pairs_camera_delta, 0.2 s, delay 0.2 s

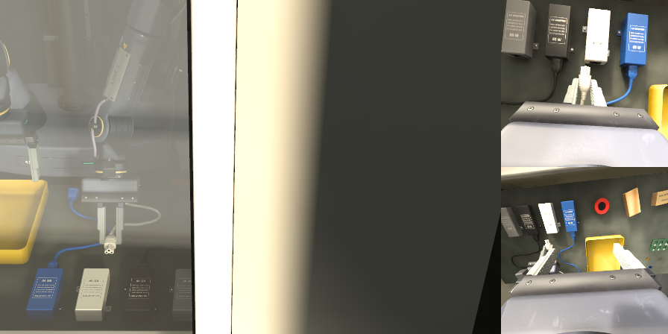R -444 11 1487, -3 83 55, -100 -1 -3, 110. L -280 142 1674, -1 100 6, -100 -1 -3, 22. Camera 1106, 3 -83 -55

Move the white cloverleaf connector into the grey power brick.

R: position x=+1 y=+0 z=+1 rotation rx=-0.1 ry=+0.0 rz=+0.0 | L: position x=+87 y=-20 z=-6 rotation rx=+0.1 ry=-0.1 rz=-0.2 grip=-22
